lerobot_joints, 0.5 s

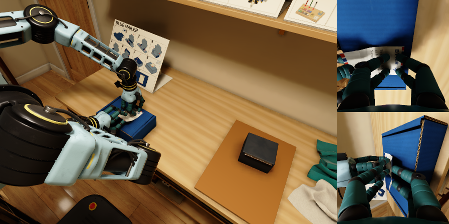R joints 36 16 -100 102 -27 -92 -79, 403 6 99, 87 -3 -49, -49 1 -87, 16, tips 18 -28 131, 19 5 131, -19 4 130, -19 -29 131. L joints 87 2 -125 67 -79 56 62, 487 4 86, 1 0 -100, 100 -2 1, 12, tips 19 14 131, 19 -14 131, -19 -14 131, -19 14 131. Torso joints 811. Base. Camera 50 -493 743, 57 40 -72, 58 -81 2
{"right_j1.pos": 35.7, "right_j2.pos": 16.1, "right_j3.pos": -99.7, "right_j4.pos": 102.1, "right_j5.pos": -26.7, "right_j6.pos": -91.9, "right_j7.pos": -79.1, "right_grip.pos": 15, "right_thumb_x.pos": 18.5, "right_thumb_y.pos": -27.7, "right_thumb_z.pos": 131.2, "right_index_x.pos": 18.6, "right_index_y.pos": 4.9, "right_index_z.pos": 130.5, "right_middle_x.pos": -18.6, "right_middle_y.pos": 4.5, "right_middle_z.pos": 130.5, "right_ring_x.pos": -18.6, "right_ring_y.pos": -29.5, "right_ring_z.pos": 130.9, "left_j1.pos": 86.7, "left_j2.pos": 1.8, "left_j3.pos": -124.6, "left_j4.pos": 67.4, "left_j5.pos": -79.4, "left_j6.pos": 56.4, "left_j7.pos": 62.3, "left_grip.pos": 10, "left_thumb_x.pos": 18.6, "left_thumb_y.pos": 13.8, "left_thumb_z.pos": 130.6, "left_index_x.pos": 18.6, "left_index_y.pos": -14.0, "left_index_z.pos": 130.8, "left_middle_x.pos": -18.6, "left_middle_y.pos": -13.8, "left_middle_z.pos": 130.9, "left_ring_x.pos": -18.6, "left_ring_y.pos": 13.9, "left_ring_z.pos": 130.7, "t1.pos": 811.2, "forward.pos": 0.0, "left.pos": 0.0, "turn_left.pos": 0.0}

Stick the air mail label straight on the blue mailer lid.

{"right_j1.pos": 34.0, "right_j2.pos": 16.0, "right_j3.pos": -101.3, "right_j4.pos": 104.0, "right_j5.pos": -28.7, "right_j6.pos": -94.8, "right_j7.pos": -78.7, "right_grip.pos": 15, "right_thumb_x.pos": 18.5, "right_thumb_y.pos": -27.9, "right_thumb_z.pos": 131.2, "right_index_x.pos": 18.6, "right_index_y.pos": 5.6, "right_index_z.pos": 130.6, "right_middle_x.pos": -18.6, "right_middle_y.pos": 3.7, "right_middle_z.pos": 130.4, "right_ring_x.pos": -18.6, "right_ring_y.pos": -29.9, "right_ring_z.pos": 131.0, "left_j1.pos": 85.8, "left_j2.pos": 1.5, "left_j3.pos": -124.6, "left_j4.pos": 66.4, "left_j5.pos": -79.1, "left_j6.pos": 56.6, "left_j7.pos": 61.5, "left_grip.pos": 16, "left_thumb_x.pos": 18.6, "left_thumb_y.pos": 19.8, "left_thumb_z.pos": 133.6, "left_index_x.pos": 18.6, "left_index_y.pos": -13.7, "left_index_z.pos": 131.0, "left_middle_x.pos": -18.6, "left_middle_y.pos": -13.7, "left_middle_z.pos": 131.6, "left_ring_x.pos": -18.6, "left_ring_y.pos": 18.5, "left_ring_z.pos": 133.7, "t1.pos": 810.7, "forward.pos": 0.0, "left.pos": 0.0, "turn_left.pos": 0.0}
